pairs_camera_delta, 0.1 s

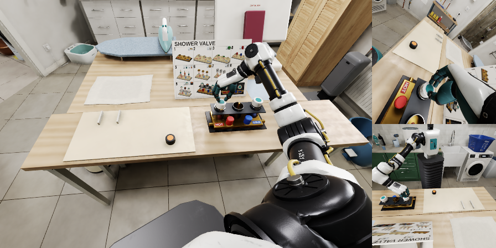R 165 -116 723, -2 63 78, -100 -6 3, 15, tips 15 32 124, 24 62 126, 6 62 125, -10 40 66, -21 39 60. Base. Camera 630, 2 -63 -78

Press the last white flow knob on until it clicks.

position x=+0 y=+2 z=+3 grip=-1 thumb thumb_x=+0 thumb_y=+0 thumb_z=-1 index index_x=+0 index_y=+0 index_z=-1 middle middle_x=+0 middle_y=+0 middle_z=-1 ring ring_x=+0 ring_y=+0 ring_z=+0 little little_x=-1 little_y=+0 little_z=+0 | base forward=+0 left=+0 turn_left=+0.0
